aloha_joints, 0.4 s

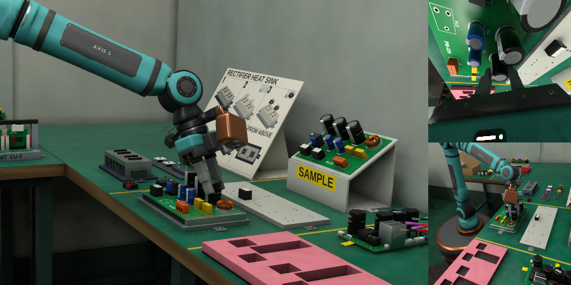R joints 35 -3 115 -24 50 58, 526 -405 62, 8 -43 -90, 98 18 0, 33. Camera -610 -1416 442, 73 66 -18, 67 -74 4
[0.603, -0.046, 2.015, -0.417, 0.880, 1.008, 0.30]

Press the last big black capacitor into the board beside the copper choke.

[0.603, -0.029, 2.035, -0.431, 0.849, 1.026, 0.00]
